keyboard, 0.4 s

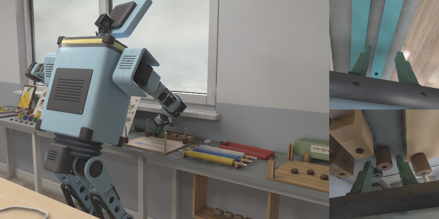R -48 482 2061, -38 87 31, -63 0 -77, 44. L -522 469 2078, 0 100 0, -59 0 -81, 44. Base. Camera 1274, 0 16 99, 100 -1 0

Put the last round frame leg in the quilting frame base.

R> f7 L> d1
